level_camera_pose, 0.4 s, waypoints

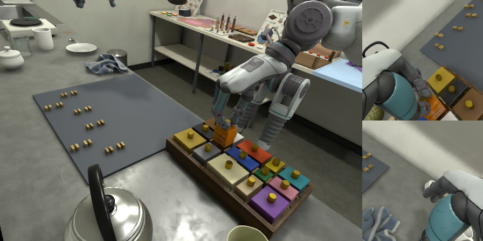R -342 177 1085, 0 100 0, -76 0 -64, 119, tips 21 -14 152, 30 130 154, 6 130 155. L 149 305 470, -1 100 -1, 92 1 40, 6, tips 21 -43 153, 34 -69 154, 9 -70 154. Base. Camera 1339, 6 56 82, 99 -10 0
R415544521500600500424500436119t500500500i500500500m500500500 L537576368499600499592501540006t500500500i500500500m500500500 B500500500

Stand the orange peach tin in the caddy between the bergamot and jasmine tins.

R414544521 L537580368499600499592501540000t501492498i499504498m500504498
